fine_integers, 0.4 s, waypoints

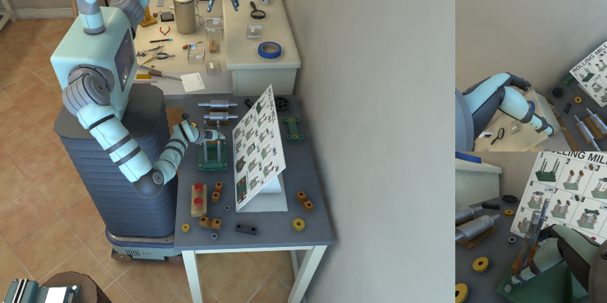R 357 11 65, -4 52 -85, 100 9 1, 79, tips 12 -5 105, 18 87 105, 3 86 106. L 395 231 515, 0 0 -100, -98 -18 0, 81, tips 13 10 103, 18 -89 104, 3 -90 105. Base. Camera 469 -977 1113, -3 66 -75, 100 5 0
35683,1062,6518,-18170,-19953,-5225,7926,1235,-516,10462,1787,8709,10492,318,8632,10568,39505,23126,51530,-24079,20155,-2,8060,1270,1031,10331,1783,-8904,10426,346,-8953,10525,0,0,0

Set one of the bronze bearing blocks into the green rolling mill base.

35707,1103,7517,-18167,-19952,-5217,8003,1236,-988,10361,1786,9070,10388,317,8906,10570,39510,23121,51535,-24077,20153,9,8060,1269,1031,10332,1784,-8904,10426,346,-8953,10525,0,0,0
